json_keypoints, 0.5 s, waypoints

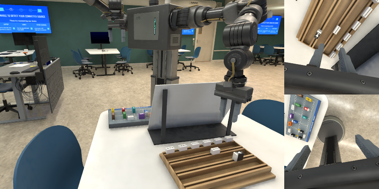R 300 -99 455, 0 0 -100, 0 -100 0, 110. L 419 649 196, 1 0 -100, -21 -98 0, 36. Base. Camera 1064 794 479, -71 -63 -32, -66 75 0
{"right": {"points": [300.4, -99.0, 575.3, 300.3, -34.0, 455.3, 300.2, -164.0, 455.3]}, "left": {"points": [417.5, 649.1, 316.3, 413.3, 621.7, 196.3, 424.8, 676.5, 196.4]}, "base": [0.0, 0.0, 0.000]}

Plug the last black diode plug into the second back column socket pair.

{"right": {"points": [300.7, -99.4, 575.2, 300.7, -34.4, 455.2, 300.6, -164.4, 455.2]}, "left": {"points": [416.2, 706.8, 207.4, 401.9, 682.7, 87.4, 431.5, 730.3, 87.5]}, "base": [0.1, 0.0, 0.000]}
